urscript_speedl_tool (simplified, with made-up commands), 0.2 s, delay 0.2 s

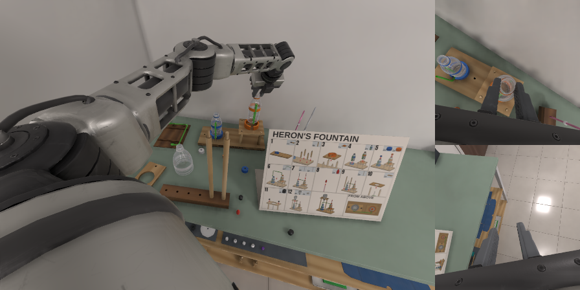R 526 169 -187, 56 82 10, 18 0 -98, 31. L 174 299 638, -8 82 56, 99 0 14, 23. Base. Head 45 43. Camera 573, 0 69 73, 100 0 0

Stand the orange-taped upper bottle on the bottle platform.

right: speedl(in_tool([0.000, 0.000, 0.000, 0.00, 0.00, 0.00]), a=5)
right: rq_move(182)
left: speedl(in_tool([-0.010, 0.000, 0.008, -0.04, 0.00, 0.06]), a=5)
left: rq_move(205)
set_base([0.000, 0.000, 0.00])
set_head([0.00, 0.00])
